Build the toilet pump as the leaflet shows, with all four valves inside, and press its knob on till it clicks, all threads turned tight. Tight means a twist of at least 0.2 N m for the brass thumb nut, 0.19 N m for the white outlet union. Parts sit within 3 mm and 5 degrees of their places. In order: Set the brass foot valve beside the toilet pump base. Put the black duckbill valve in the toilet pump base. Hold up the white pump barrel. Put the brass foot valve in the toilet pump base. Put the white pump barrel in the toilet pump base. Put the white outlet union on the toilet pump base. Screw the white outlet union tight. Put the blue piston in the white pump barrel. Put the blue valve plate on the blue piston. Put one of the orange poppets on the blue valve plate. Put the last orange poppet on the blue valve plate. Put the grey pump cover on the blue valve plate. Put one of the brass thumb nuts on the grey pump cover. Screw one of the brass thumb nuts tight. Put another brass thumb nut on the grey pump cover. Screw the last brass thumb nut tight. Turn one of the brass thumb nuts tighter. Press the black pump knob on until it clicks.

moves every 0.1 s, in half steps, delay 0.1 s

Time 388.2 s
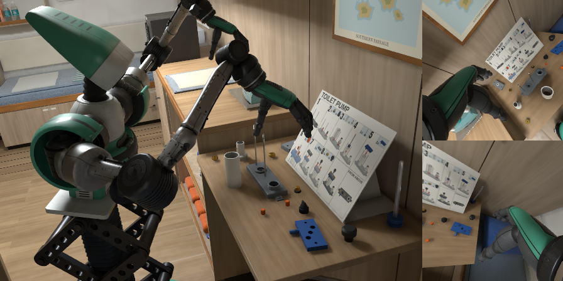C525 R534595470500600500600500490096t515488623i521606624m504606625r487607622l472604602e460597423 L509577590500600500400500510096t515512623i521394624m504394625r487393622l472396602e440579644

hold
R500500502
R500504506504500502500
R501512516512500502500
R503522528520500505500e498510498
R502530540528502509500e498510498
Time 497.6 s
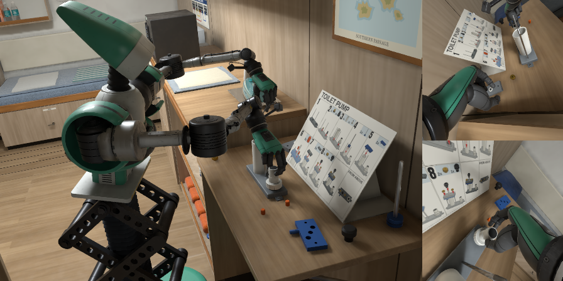C525 R538661538501600502549501413034t514521625i523570625m506569625r490542556l478541551e489602483 L541642627499600500444499583012t515472624i515434626m506456574r490460566l478461560e450601668

R500500498500446500500r500497505l501498507
R500500500500418500500t501499500r500499506e489478432
R500498500500398500500l500499503
R500498500500390500500r500500504l500500502
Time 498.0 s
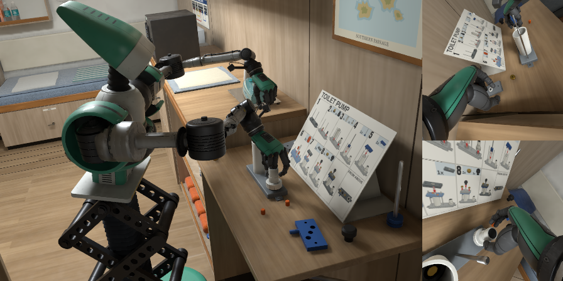C525 R538661538501600501585500448044t515517624i523576625m506575625r490540563l479539557e487599471 L541642627499600500444499583012t515472624i515434626m506456574r490460566l478461560e450601668

R500500500502388500500r500500502l500500502e468488407
R500500502502388500500r500500502
R498500502502388500500
R498500502502390498500r500500501e468502441
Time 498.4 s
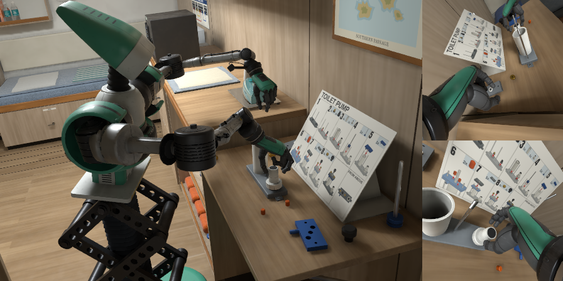C525 R538661538500600501597500522043t515517624i523576625m506575625r490540565l479539559e481598454 L541642627499600500444499583012t515472624i515434626m506456574r490460566l478461560e449601668

R500500500502394498500e476490459
R502498500502404498500
R502498500504412500500
R500500502502414500500
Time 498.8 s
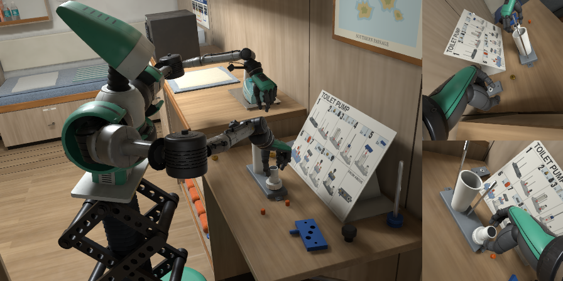C525 R538661539501600501562499579043t515517624i523576625m506575625r490540566l479539559e478598449 L541642627499600500444499583012t515472624i515434626m506456574r490460566l478461560e449601668

R500498502502412500500e509568516
R498498502502410500500
R498502500502402502500
R500498502500392500500
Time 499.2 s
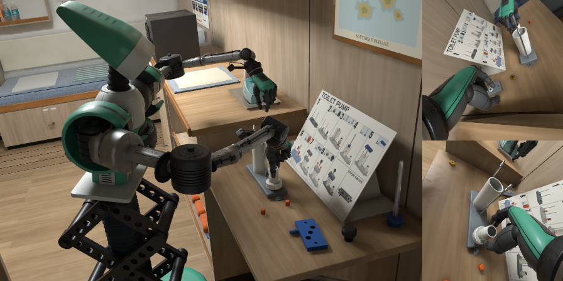C525 R538660538501600501504499600043t515517625i523576625m506575625r490540566l479539559e480609455 L541642627499600501444499583012t515472624i515434626m506456574r490460566l478461560e450601668

R498498502500388500500
R498498502500390500500
R498500500500408500500e528486605
R498498500500432500500
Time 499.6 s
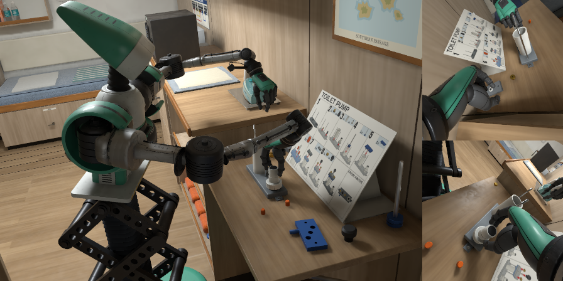C525 R538661539500600503437498577043t515517625i523576625m506575625r490540566l479539559e487611475 L541642627499600501444499583012t515472624i515434626m506456574r490460566l478461560e450601668

R500496498498462498500
hold
R500500500498498500500
R500500500
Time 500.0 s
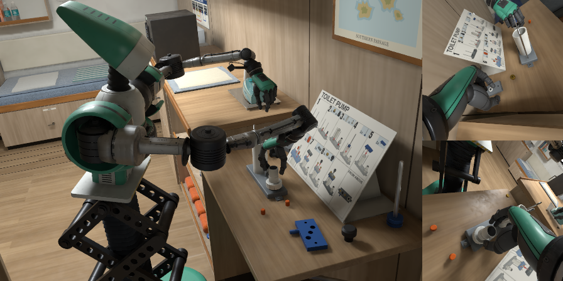C525 R538660539501600502425499566043t515517625i523576625m506575625r490540566l479539559e488609481 L541642627499600500444499583012t515472624i515434626m506456574r490460566l478461560e450601668

hold
hold
Rt500506500i500495500m500495500
R500500500500502500500t500512500i500489500m500490500
Rt500512500i500488500m500489500
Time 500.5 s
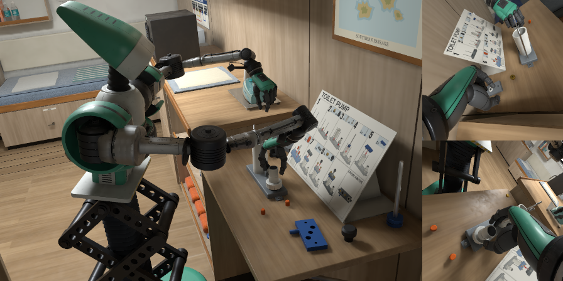C525 R538660539500600502425499566038t515520625i523573625m506573625r490540566l479539559e489609481 L541642627499600500444499583012t515472624i515434626m506456574r490460566l478461560e450601668

R500500498500502500500t500511500i500489500m500489500
Rt500503499i500499499m500501500
R500500500500502500500t501510497i499497498m500500499r500501498l500500498
Rt501517494i499494497m500497497r500500497l501500497
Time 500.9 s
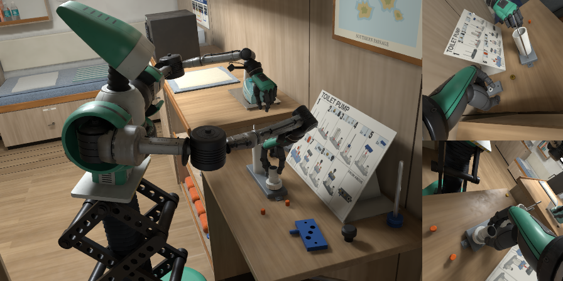C525 R538660539500600502426499567026t515525625i524567626m506566625r490540566l479539559e488609481 L541642627499600500444499583012t515472624i515434626m506456574r490460566l478461560e450601668

R498500500500506500500t501510497i499495499m500498499
R498498500500522500500t501512497i499492498m500495498r500500497l501501497
R498500500500546500500m500495499r500500497e490500440
R500500500500576500500l500500498
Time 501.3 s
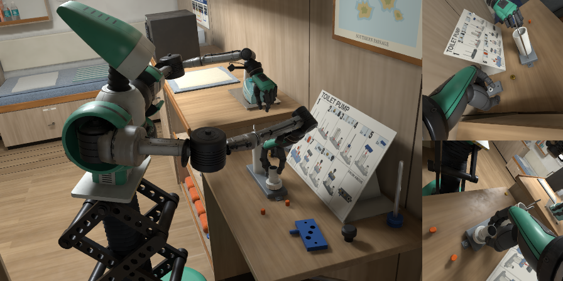C525 R538661539500600502430499571025t515527624i524568625m506566624r490540562l479539556e488610478 L541642627499600500444499583012t515472624i515434626m506456574r490460566l478461560e450601668

R500500500500598500500t503513497r500500497l500500498
R500500500500610500500l500500498e462492392
R502500500502610500500t503514497i499492499r500501497l500501498
R502500502502604500500t503513497i499493499l500501498
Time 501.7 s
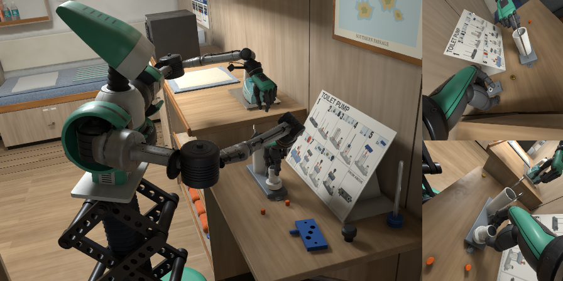C525 R538661538501600500493500600024t515527624i524567625m506565625r490540559l479540553e481608455 L540642627499600500444499583012t515472624i515434626m506456574r490460566l478461560e450601668

R502500502502596500500t503515496i499492498e476454453
R502500502502590500500t503517495i498491497m500496498r499501499l500501499
R502500500502586500500t503519495
R502500502502584500500i498492498m500496498r499501499e498476498
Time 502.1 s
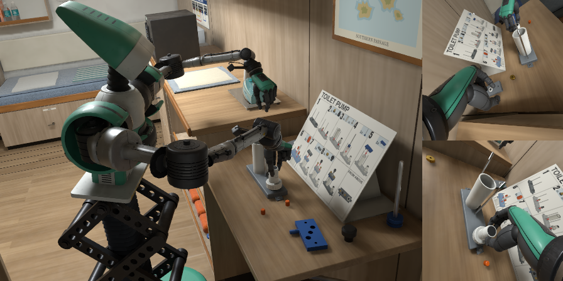C525 R538661538501600501549499587024t515526624i524566625m506564624r490541557l478541551e478601449 L540642627499600500444499583012t515472624i515434626m506456574r490460566l478461560e450601668

R504500502500590500500r500501499
R504500502500598502500
R504500500498606500500
R506500500498610500500e534498563
